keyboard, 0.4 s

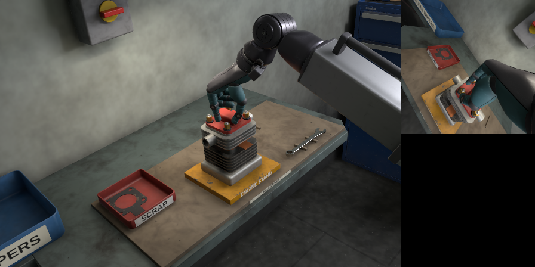R 10 449 794, 0 100 1, -92 0 38, 10, tips 15 27 122, 15 68 123, 7 36 86, -9 31 78, -19 32 70. Base. Camera 658, -6 52 85, 99 11 0

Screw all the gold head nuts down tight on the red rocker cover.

> f12 s1 q1 x3 thumb 0 3 0 index 1 -4 0
